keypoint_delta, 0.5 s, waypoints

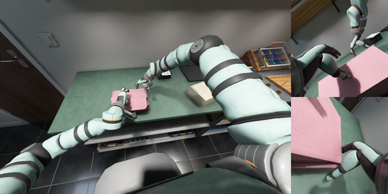R -12 515 494, 12 99 -7, -90 14 42, 81, tips 13 -10 103, 17 90 104, 3 89 106. L -95 438 357, 17 80 57, 12 56 -82, 63, tips 13 -2 104, 18 -77 105, 3 -77 106. Base. Head -14 47. Camera 593, 1 77 64, 100 -1 0

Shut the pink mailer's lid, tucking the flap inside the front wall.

R500500500500500501499500500t500500500i500499500m500500500 L543493462481508499481490514t500506500i500493500m500494500 B500500500
